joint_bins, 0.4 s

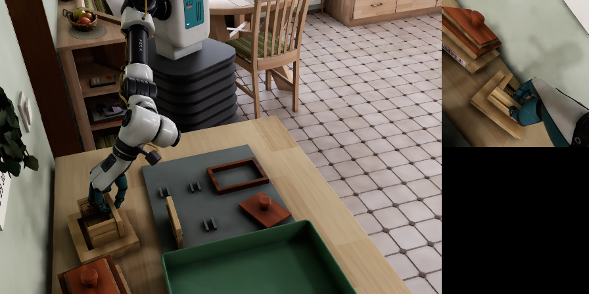R joints 48 35 54 -13 -98 72, 472 -637 929, -7 2 -100, -19 -98 0, 7, tips 17 40 122, 22 63 124, 4 62 122, -10 40 66, -21 39 59. Torso joints 327. Base. Camera 1314 -1026 1679, -62 55 -56, 69 72 -5

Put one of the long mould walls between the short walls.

113 132 146 137 129 138 0 128 128 128 128 128 128 128 128 128 128 128 128 128 128 128 128 128 128 128
